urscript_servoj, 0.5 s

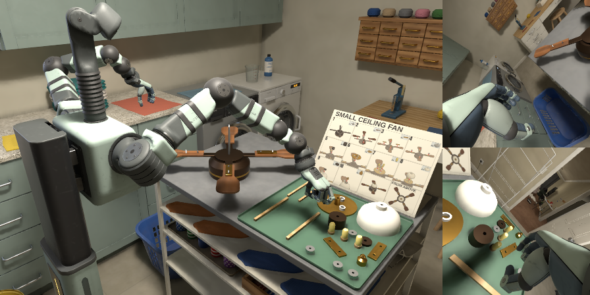R joints 123 0 -31 84 14 -34 69, 515 -493 108, -1 -1 -100, -7 -100 2, 20, tips 13 17 90, 14 62 91, 5 37 62, -8 34 55. L joints 170 62 44 123 79 -9 -28, 426 331 283, 0 0 -100, -99 -17 0, 48, tips 13 -9 104, 17 -70 106, 4 -70 105, -10 -71 103. Torso joints 727. Base. Camera -320 -923 712, 63 66 -42, 72 -69 -1
servoj([2.1505, 0.0049, -0.5453, 1.4686, 0.2389, -0.5901, 1.1964]) # right
rq_move(191) # right
set_thumb([0.013, 0.017, 0.090]) # right
set_index([0.014, 0.062, 0.091]) # right
set_middle([0.005, 0.037, 0.062]) # right
set_ring([-0.008, 0.034, 0.055]) # right
servoj([2.9696, 1.0821, 0.7609, 2.1503, 1.3747, -0.1512, -0.4911]) # left
rq_move(103) # left
set_thumb([0.013, -0.009, 0.104]) # left
set_index([0.017, -0.070, 0.106]) # left
set_middle([0.004, -0.070, 0.105]) # left
set_ring([-0.010, -0.071, 0.103]) # left
set_torso([0.727])
set_base([0.000, 0.000, 0.0000])

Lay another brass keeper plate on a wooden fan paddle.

servoj([2.1937, 0.0988, -0.6389, 1.6126, 0.0561, -0.2193, 0.8734]) # right
rq_move(187) # right
set_thumb([0.014, 0.016, 0.091]) # right
set_index([0.014, 0.063, 0.092]) # right
set_middle([0.006, 0.037, 0.062]) # right
set_ring([-0.008, 0.035, 0.055]) # right
set_index([0.018, -0.070, 0.105]) # left
set_middle([0.003, -0.070, 0.106]) # left
set_base([0.000, 0.000, -0.0001])
